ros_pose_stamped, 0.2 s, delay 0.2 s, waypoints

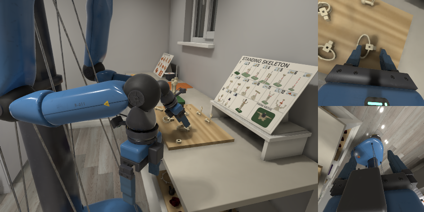R 306 -235 138, -1 0 -100, -38 -92 0, 94. L 409 265 72, 49 30 -82, 53 -85 0, 55. Base. Camera 381 -577 466, -11 93 -35, 99 12 2
right_pose: {position: {x: 0.3059, y: -0.2350, z: 0.1382}, orientation: {x: 0.981, y: -0.196, z: -0.003, w: 0.001}}
right_gripper: {position: 0.0940}
left_pose: {position: {x: 0.4092, y: 0.2649, z: 0.0716}, orientation: {x: -0.917, y: -0.262, z: -0.289, w: 0.082}}
left_gripper: {position: 0.0546}
base: {forward: 0.0000, left: 0.0000, turn_left: 0.000}

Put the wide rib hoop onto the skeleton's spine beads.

right_pose: {position: {x: 0.3062, y: -0.2350, z: 0.1388}, orientation: {x: 0.982, y: -0.190, z: 0.000, w: 0.001}}
left_pose: {position: {x: 0.4221, y: 0.2696, z: 0.0512}, orientation: {x: -0.915, y: -0.265, z: -0.293, w: 0.085}}
base: {forward: -0.0003, left: 0.0006, turn_left: 0.001}
